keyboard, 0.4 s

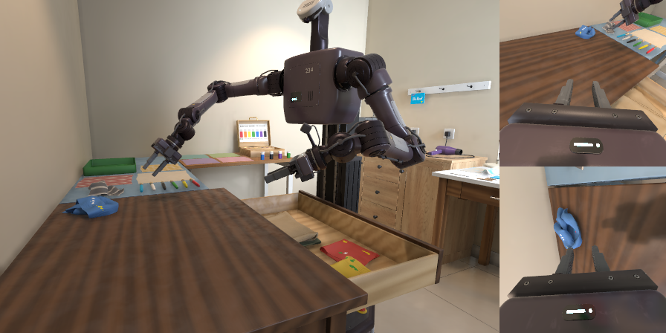R -386 201 1067, -58 72 -37, 61 69 38, 35. L 60 166 776, -87 43 23, 26 0 97, 36. Base. Camera 451, 0 17 99, 100 0 0

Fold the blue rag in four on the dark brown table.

R> a4 f4 s4
